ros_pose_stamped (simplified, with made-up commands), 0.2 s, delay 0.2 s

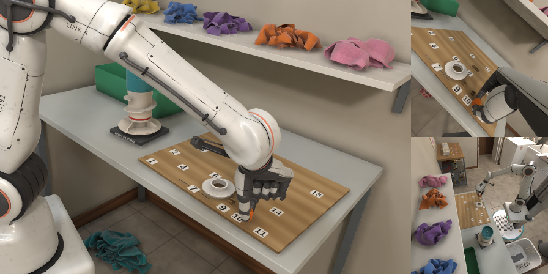R 532 -192 47, 1 0 -100, 90 44 1, 5, tips 21 48 176, 22 86 177, 10 62 91, -14 59 81, -31 59 73. Base. Camera 19 -666 572, 54 71 -44, 82 -57 8
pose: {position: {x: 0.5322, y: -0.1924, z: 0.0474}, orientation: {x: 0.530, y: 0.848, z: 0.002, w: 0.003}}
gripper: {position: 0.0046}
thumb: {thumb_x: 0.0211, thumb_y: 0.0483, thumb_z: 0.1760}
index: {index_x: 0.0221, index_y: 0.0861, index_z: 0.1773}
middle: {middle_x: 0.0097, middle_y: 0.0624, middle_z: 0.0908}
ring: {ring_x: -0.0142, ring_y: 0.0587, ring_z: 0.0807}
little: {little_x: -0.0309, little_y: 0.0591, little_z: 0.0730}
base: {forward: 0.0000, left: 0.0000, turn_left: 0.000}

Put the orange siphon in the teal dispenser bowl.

pose: {position: {x: 0.5308, y: -0.1449, z: 0.1027}, orientation: {x: 0.527, y: 0.850, z: 0.002, w: 0.002}}
gripper: {position: 0.0000}
thumb: {thumb_x: 0.0221, thumb_y: 0.0583, thumb_z: 0.1729}
index: {index_x: 0.0231, index_y: 0.0777, index_z: 0.1749}
middle: {middle_x: 0.0087, middle_y: 0.0644, middle_z: 0.0888}
ring: {ring_x: -0.0139, ring_y: 0.0600, ring_z: 0.0804}
little: {little_x: -0.0303, little_y: 0.0589, little_z: 0.0729}
base: {forward: 0.0001, left: 0.0000, turn_left: 0.000}
